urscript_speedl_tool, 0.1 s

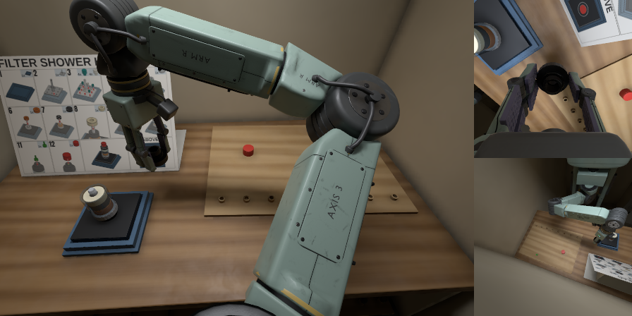R -175 324 359, 1 100 0, 49 -1 87, 46. Base. Head -3 43. Camera 463, 0 69 73, 100 0 0

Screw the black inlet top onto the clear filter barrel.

speedl(in_tool([0.118, -0.231, -0.061, 0.07, 0.05, -0.72]), a=5)
rq_move(177)
set_base([0.000, 0.000, 0.00])
set_head([0.00, 0.00])
